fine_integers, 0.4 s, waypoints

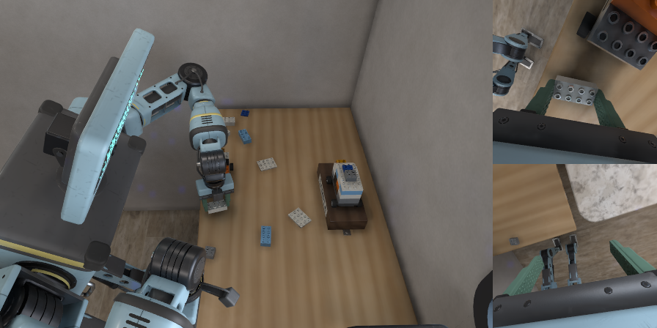R 377 -211 295, 0 0 -100, 0 -100 0, 110. L 360 247 33, 0 0 -100, 94 34 0, 62. Base. Camera 502 -498 1066, -4 67 -74, 100 6 0
37730,-21080,29452,-31414,5,-2,11000,35959,24688,3317,-18004,-25695,-7,6247,0,0,0

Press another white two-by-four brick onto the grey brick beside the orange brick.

37715,-21079,29456,-31414,4,-5,11000,36068,29263,10131,-19720,-24360,64,5271,-2,-3,0
